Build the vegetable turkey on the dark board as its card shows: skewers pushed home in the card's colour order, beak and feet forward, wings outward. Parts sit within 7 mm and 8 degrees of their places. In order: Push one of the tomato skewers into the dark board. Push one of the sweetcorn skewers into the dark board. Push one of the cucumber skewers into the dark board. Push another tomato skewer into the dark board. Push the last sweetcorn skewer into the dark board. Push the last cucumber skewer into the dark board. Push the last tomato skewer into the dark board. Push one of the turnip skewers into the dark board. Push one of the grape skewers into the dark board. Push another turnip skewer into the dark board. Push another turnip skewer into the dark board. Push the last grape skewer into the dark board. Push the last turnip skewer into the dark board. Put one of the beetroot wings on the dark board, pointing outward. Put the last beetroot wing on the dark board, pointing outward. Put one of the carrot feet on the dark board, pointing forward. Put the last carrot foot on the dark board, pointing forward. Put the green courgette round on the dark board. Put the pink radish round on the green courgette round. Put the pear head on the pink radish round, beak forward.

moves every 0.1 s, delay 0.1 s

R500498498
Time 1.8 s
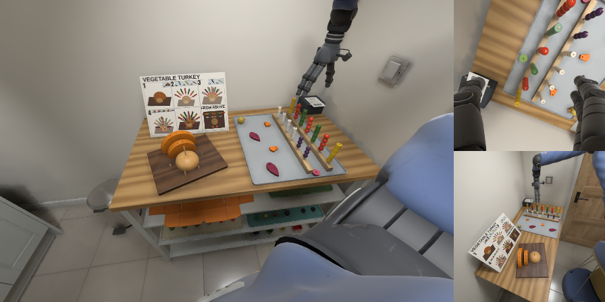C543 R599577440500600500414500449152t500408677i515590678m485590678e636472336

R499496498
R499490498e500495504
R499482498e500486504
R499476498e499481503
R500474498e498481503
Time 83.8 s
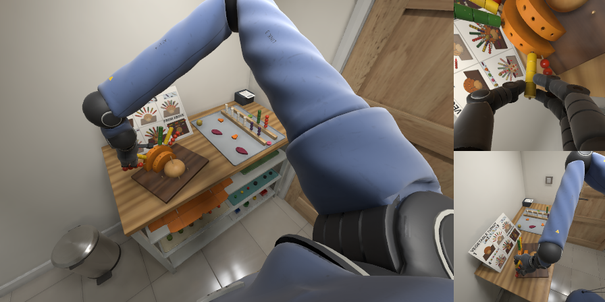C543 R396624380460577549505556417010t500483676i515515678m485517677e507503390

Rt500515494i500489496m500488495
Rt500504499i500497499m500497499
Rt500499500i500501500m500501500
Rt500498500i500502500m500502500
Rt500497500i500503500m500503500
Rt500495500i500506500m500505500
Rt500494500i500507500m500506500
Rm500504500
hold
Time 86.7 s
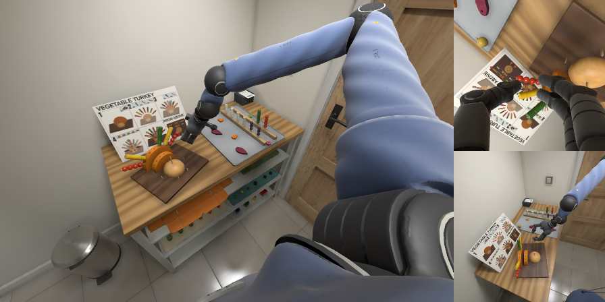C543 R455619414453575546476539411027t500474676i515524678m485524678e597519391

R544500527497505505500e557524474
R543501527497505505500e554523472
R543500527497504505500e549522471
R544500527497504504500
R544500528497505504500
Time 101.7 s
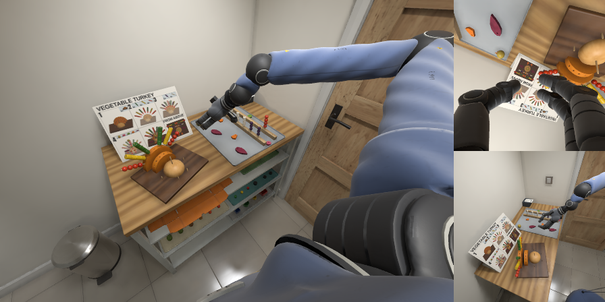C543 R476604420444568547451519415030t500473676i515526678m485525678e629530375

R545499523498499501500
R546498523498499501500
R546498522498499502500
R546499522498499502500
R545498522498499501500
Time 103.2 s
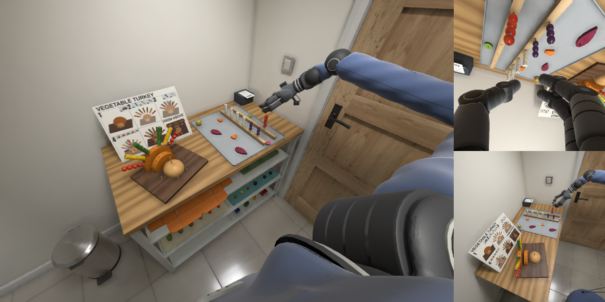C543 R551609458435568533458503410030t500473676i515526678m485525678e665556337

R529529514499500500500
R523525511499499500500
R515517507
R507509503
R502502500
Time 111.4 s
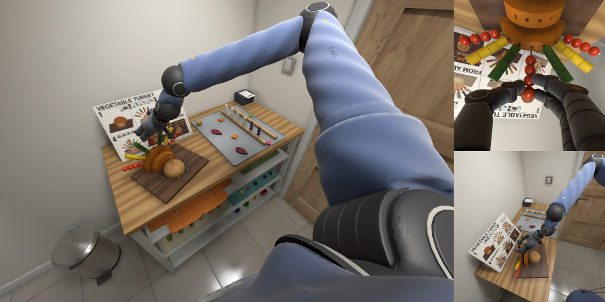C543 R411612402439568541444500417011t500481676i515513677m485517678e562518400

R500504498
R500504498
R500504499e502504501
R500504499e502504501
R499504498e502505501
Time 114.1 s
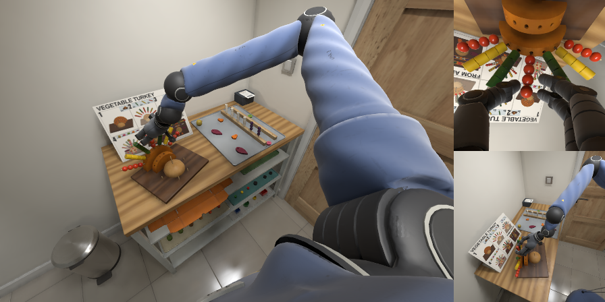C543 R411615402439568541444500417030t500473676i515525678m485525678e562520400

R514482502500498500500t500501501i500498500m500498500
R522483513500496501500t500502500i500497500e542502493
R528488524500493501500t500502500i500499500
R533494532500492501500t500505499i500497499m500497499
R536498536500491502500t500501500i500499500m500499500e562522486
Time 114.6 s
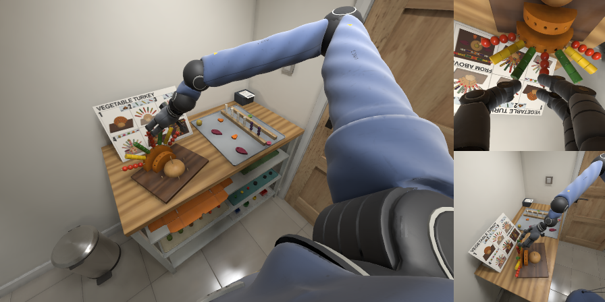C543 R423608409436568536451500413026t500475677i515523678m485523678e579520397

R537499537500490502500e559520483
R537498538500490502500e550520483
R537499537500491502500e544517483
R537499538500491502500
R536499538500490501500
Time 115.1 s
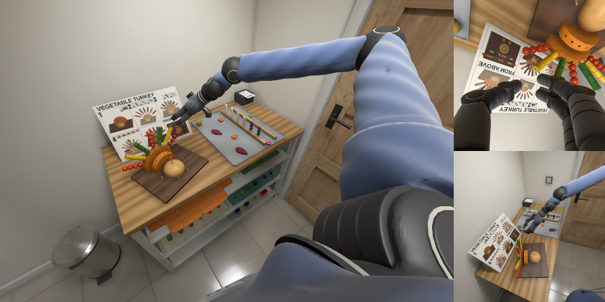C543 R443608430428565524467498405024t500476677i515523678m485523678e607529388

R537499538500490501500
R537498538501491502500e518507490
R537498538501491502500e514504492
R536498537500491501500e507503496
R536499537500491501500e503505499
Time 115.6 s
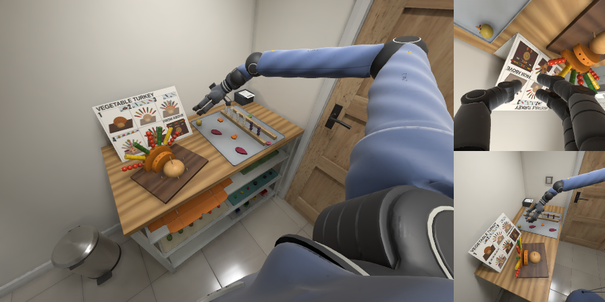C543 R464608452423563510486498401024t500476677i515523678m485523678e620534382

R536498538500491501500e498503502
R536499538500492501500e494500504
R535498538501492501500e488498507
R536498537501491501500e482496510
R536499537500491501500e477495513
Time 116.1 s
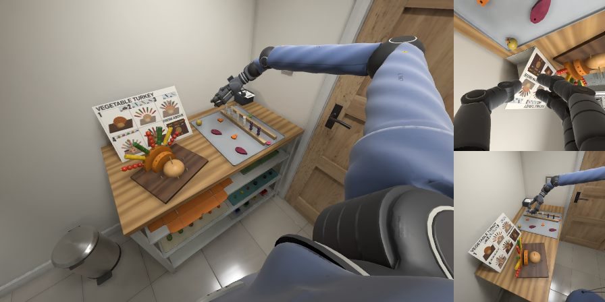C543 R484608474421561496504498400024t500476677i515523678m485523678e618534382

R536501537500491501500
R533507535501491501500
R530515532501491501500
R527524529501491501500
R525532526500491500500
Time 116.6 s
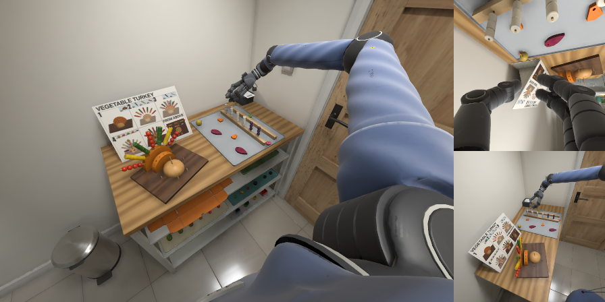C543 R504613493421558482522499402024t500476677i515523678m485523678e603532390

R521535522500492500500
R516533519501493501500
R511526512501495500500
R505516505500497500500
R501507500
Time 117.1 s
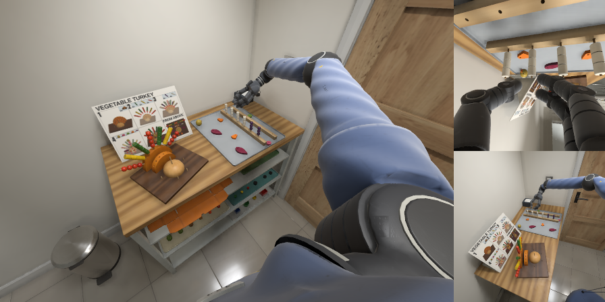C543 R514629504423557471535500406024t500476677i515523678m485523678e579547400

hold
hold
hold
R497501497501500499500
R495504495
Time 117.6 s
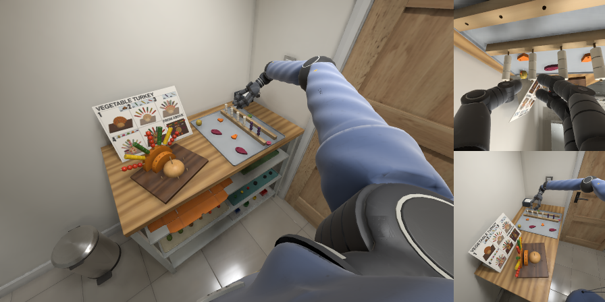C543 R514631505423557471535500406024t500476677i515523678m485523678e577550401

R492508493501500500500
R490511493
R490512493501500500500
R491511494t500504500i500496500m500496500
R494507495t500505500i500495500m500495500
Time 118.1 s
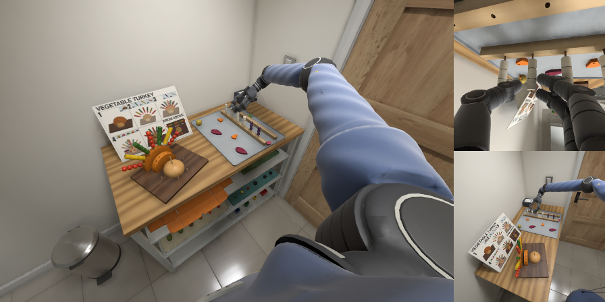C543 R509638502424558471536501407024t500476677i515522678m485523678e578551400

R496503496t500505500i500495500m500495500
Rt500505500i500495500m500495500
R500498498t500505500i500495500m500495500
Rt500501500i500495500m500495500
Rt500504498i500497498m500497498
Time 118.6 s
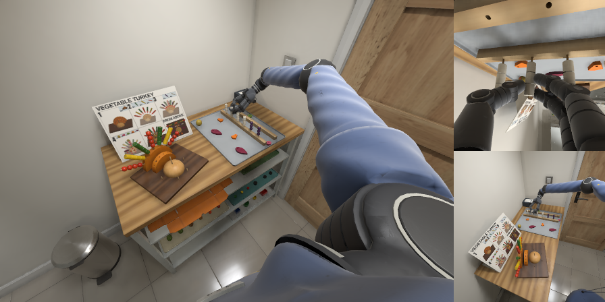C543 R508640502424558472536501407012t500482677i515516679m485516679e578553400

Rt500512494i500492496m500492496
Rt500520491i500487494m500487494
Rt500520491i500486494m500486494
hold
R499496498t500518492i500485494
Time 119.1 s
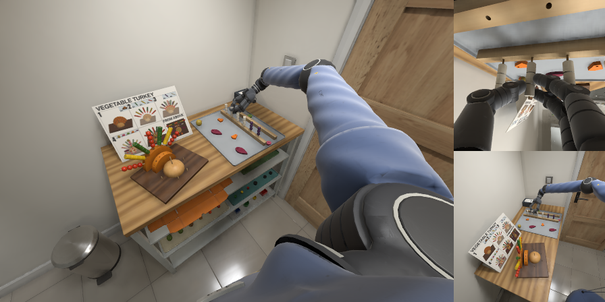C543 R508640502424558472536501407009t500484676i515515678m485515677e578553400

R499495498
R499492497
R500488497
R500478498
R499470497
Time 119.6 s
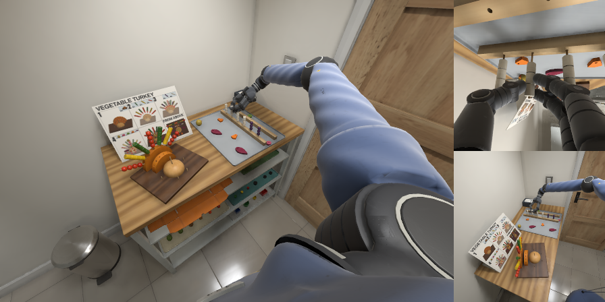C543 R508636502424558472536501407009t500484676i515515678m485515677e579551400

R498466496
R496468493499501500500
R489476486495504500500
R483486478492507501500
R477496471489510501500
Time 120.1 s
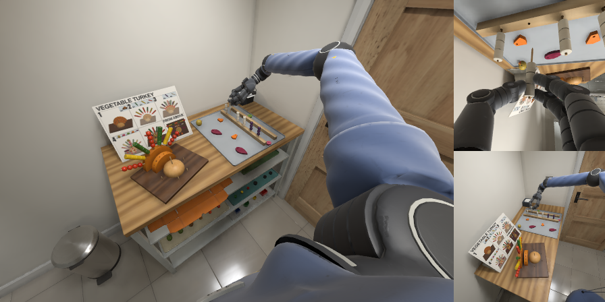C543 R505622498422557472531497405009t500484676i515515678m485515677e585540398

R472503465487511501500
R469506462486512502500
R468505461486512502500
R468505461486512502500
R468505461486513502500
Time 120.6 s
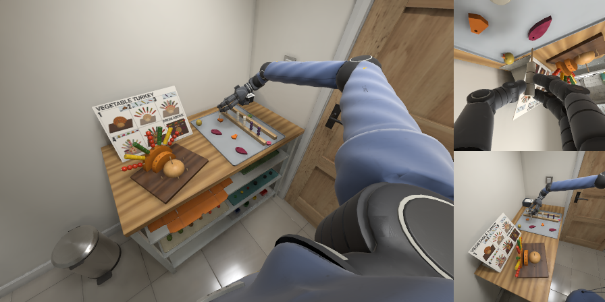C543 R488624479416549477511473404008t500484676i515515678m485515677e605548391

R469505461486513502500
R469505461486512503500e520525488
R468505461486512503500
R468505461486513502500
R469506461485513502500
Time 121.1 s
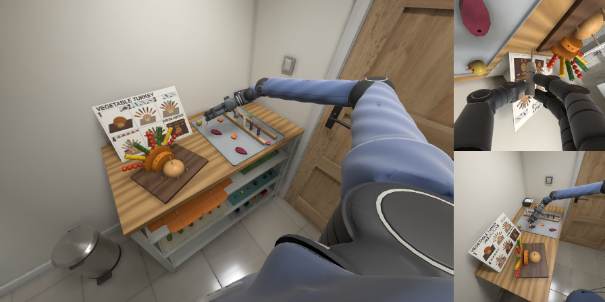C543 R470627458410542486490449415008t500484676i515515678m485515677e618561383

R468505461485513503500
R468505461486513503500e506515494
R468506461486512502500
R469506461487512502500
R470507462487512502500
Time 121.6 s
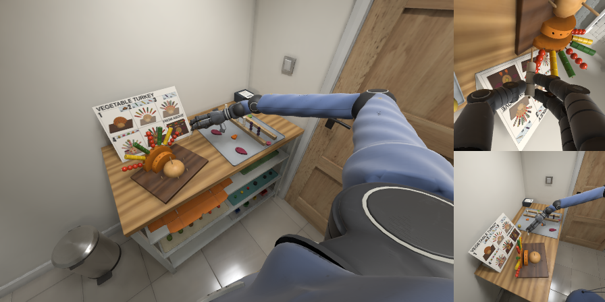C543 R453631438407537497473428436008t500484676i515515678m485515677e623569380

R474507466489510502500
R478507471493507502500
R485507480496503501500e495507502
R492505488e497502502
R497501494
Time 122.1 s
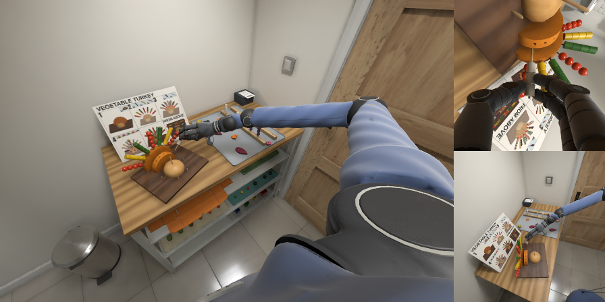C543 R441635424406535504468419452008t500484676i515515678m485515677e621576380

R499500497500500500500
hold
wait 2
R498499497
R496499496500501501500
R495499497
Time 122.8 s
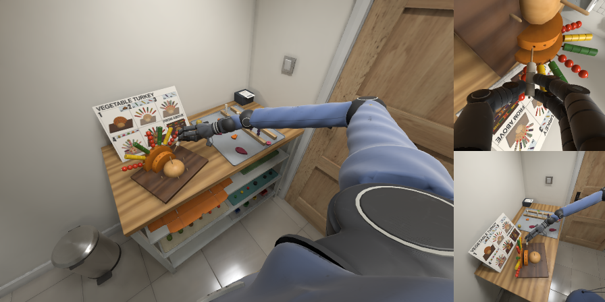C543 R440636423406534504468418452008t500484676i515515678m485515677e620576381

R495500497
R495500497501500500500
R496500497
R496500497
R495501497
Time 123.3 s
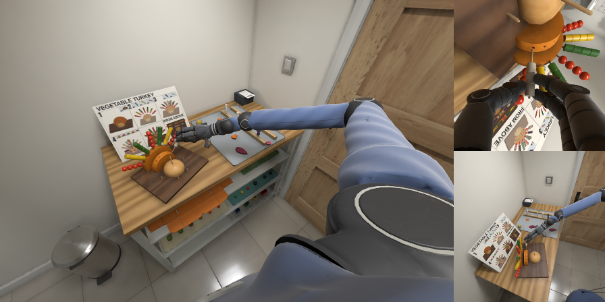C543 R438637422406534505468418452008t500484676i515515678m485515677e619577381

R496501496
R498501495
R499502494
R499502494
R498501495
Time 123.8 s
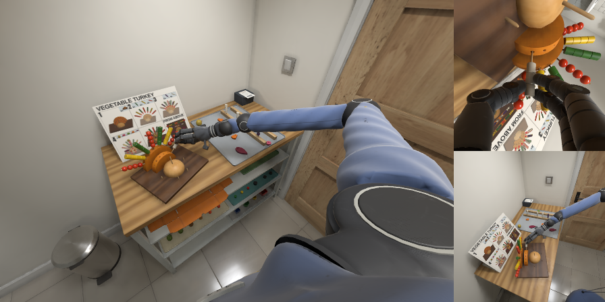C543 R436638420406534505468418452008t500484676i515515678m485515677e618579382

R497501495
R497502495
R498502495
R498501495
R497501495
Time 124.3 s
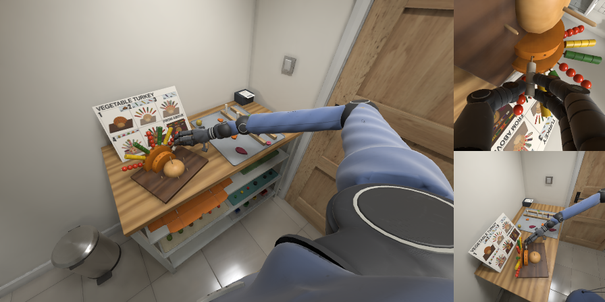C543 R435640418406534505468418452008t500484676i515515678m485515677e617580382

R497501495
R498501495
R498501495
R500498499
hold
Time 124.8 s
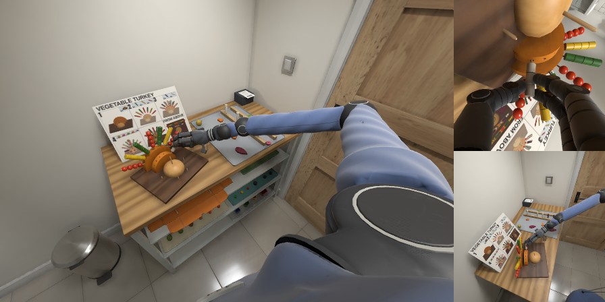C543 R434641417406534505468418452008t500484676i515515677m485515677e616581382

hold
hold
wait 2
Rt500515494i500487495m500488495
R499499499t500506498i500495498m500495498
Rt500499500i500501500m500501500
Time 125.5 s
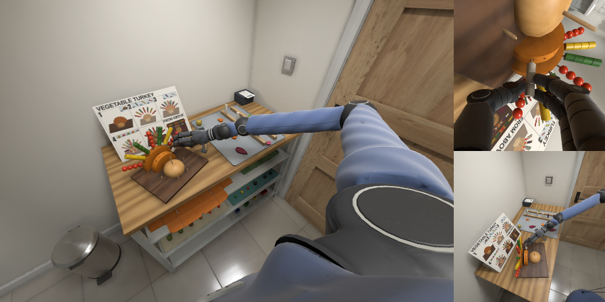C543 R435641417406534505468418452008t500484676i515515677m485515677e617580382

Rt500498500i500502500m500502500
Rt500497500i500503500m500503500
Rt500497500i500504500m500504500
Rt500495500i500506500m500505500
hold
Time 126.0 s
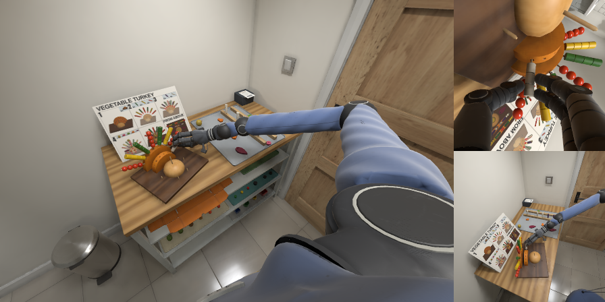C543 R434641417406534505468418452017t500479676i515519678m485520678e616581382

Rt500497500
hold
hold
R503496500
R507494502
R514488505501499500500
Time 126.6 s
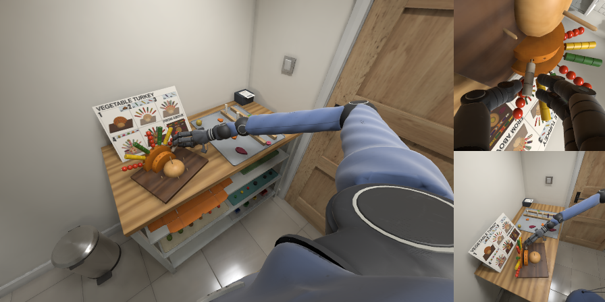C543 R435640417406534505468418452024t500476676i515523678m485522678e617580382

R521481507502498500500t500499500i500501500m500502500
R527474509505496499500
R531470510508493499500
R534467510509491499500
R536465510510490499500
